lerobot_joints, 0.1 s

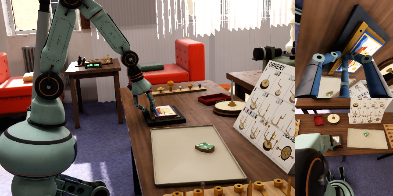R joints 8 2 133 -2 15 3, 383 -61 805, 30 -7 -95, 94 -14 30, 11, tips 0 -16 146, 8 9 144, -8 9 144. Torso joints 119. Base. Camera -28 -1465 1243, 27 93 -25, 95 -29 -6
{"j1.pos": 7.6, "j2.pos": 2.4, "j3.pos": 133.5, "j4.pos": -1.5, "j5.pos": 14.5, "j6.pos": 2.8, "grip.pos": 8, "thumb_x.pos": 0.0, "thumb_y.pos": -16.2, "thumb_z.pos": 145.8, "index_x.pos": 8.3, "index_y.pos": 9.1, "index_z.pos": 143.8, "middle_x.pos": -8.2, "middle_y.pos": 8.9, "middle_z.pos": 144.4, "t1.pos": 118.6, "forward.pos": 0.0, "left.pos": 0.0, "turn_left.pos": 0.0}

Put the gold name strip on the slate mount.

{"j1.pos": 7.6, "j2.pos": 2.4, "j3.pos": 133.5, "j4.pos": -1.6, "j5.pos": 14.5, "j6.pos": 2.8, "grip.pos": 0, "thumb_x.pos": 0.0, "thumb_y.pos": -8.4, "thumb_z.pos": 141.9, "index_x.pos": 4.5, "index_y.pos": 2.9, "index_z.pos": 140.0, "middle_x.pos": -4.3, "middle_y.pos": 2.1, "middle_z.pos": 140.3, "t1.pos": 118.7, "forward.pos": 0.0, "left.pos": -0.2, "turn_left.pos": 0.0}
